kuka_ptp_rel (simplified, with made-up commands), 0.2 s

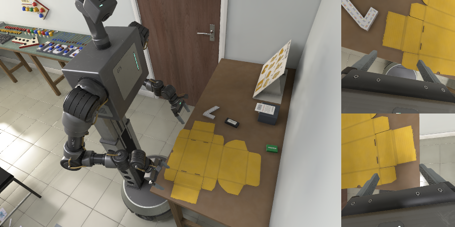R joints -32 11 -11 122 -2 -59 17, 295 -224 876, 49 10 -87, 5 -99 -9, 110. L joints -32 11 -11 122 -2 -59 17, 295 223 876, 49 -10 -87, -5 -99 9, 110. Torso joints 943. Base. Camera 618 -681 1944, -29 62 -73, 95 30 -13

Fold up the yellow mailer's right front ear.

R: PTP_REL {A1 2.55, A2 -0.74, A3 0.06, A4 -2.52, A5 0.00, A6 -4.33, A7 0.22}
R: GRIP(70.0)
L: PTP_REL {A1 6.74, A2 -3.94, A3 -5.81, A4 -4.18, A5 8.32, A6 -6.38, A7 -11.23}
L: GRIP(92.0)
